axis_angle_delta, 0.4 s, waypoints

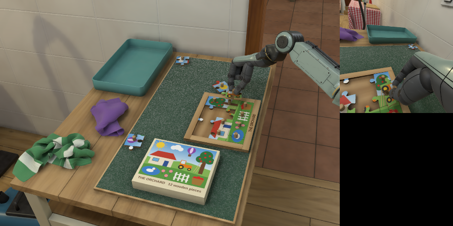R 556 55 908, 3 38 -92, 100 -9 0, 0, tips 19 44 149, 21 70 150, 8 54 76, -13 52 68. Camera -191 860 1674, 64 -44 -62, -60 -80 -6

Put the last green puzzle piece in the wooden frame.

position: -0.9 2.4 0.0; rotation: 0.03 0.00 1.00 27.7; thumb: 0.1 1.0 -0.3; index: 0.1 -0.9 -0.2; middle: 0.0 0.0 0.1; ring: 0.0 -0.1 0.0
